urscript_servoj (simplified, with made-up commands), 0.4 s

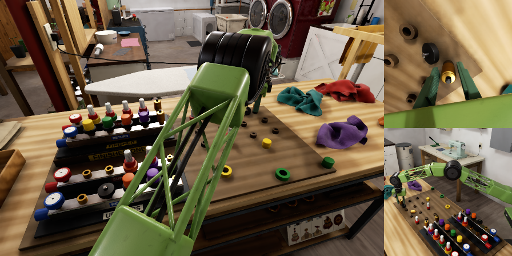R joints 8 61 47 0 73 78, 1127 -143 892, -1 0 -100, 100 8 -1, 39. Torso joints 552. Base. Camera 272 -137 1367, 76 27 -59, 33 -94 0
servoj([0.1329, 1.0630, 0.8127, -0.0001, 1.2716, 1.3581])
rq_move(159)
set_torso([0.552])
set_base([0.000, 0.000, 0.0000])

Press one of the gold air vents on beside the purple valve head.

servoj([0.1329, 1.0634, 0.8118, -0.0001, 1.2723, 1.3580])
rq_move(215)
